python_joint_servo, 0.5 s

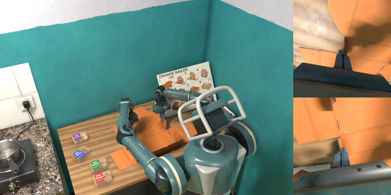R joints 95 8 -104 43 -71 93 35, 584 -108 57, -17 0 -98, 3 100 0, 2. L joints 96 10 -107 42 -69 92 28, 590 128 58, -17 -1 -99, -3 -100 1, 2. Torso joints 289. Base. Camera -595 666 1252, 71 -40 -58, -51 -86 -3
right.servo_j([1.659, 0.148, -1.821, 0.745, -1.238, 1.620, 0.602])
right.gripper.move(0.002)
left.servo_j([1.676, 0.172, -1.874, 0.732, -1.196, 1.607, 0.495])
left.gripper.move(0.002)
torso.move(0.289)
base.move(0.000, 0.000, 0.000)

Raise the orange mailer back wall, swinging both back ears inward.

right.servo_j([1.747, 0.334, -1.853, 1.201, -1.370, 1.397, 0.862])
right.gripper.move(0.004)
left.servo_j([1.773, 0.365, -1.906, 1.191, -1.331, 1.366, 0.746])
left.gripper.move(0.004)
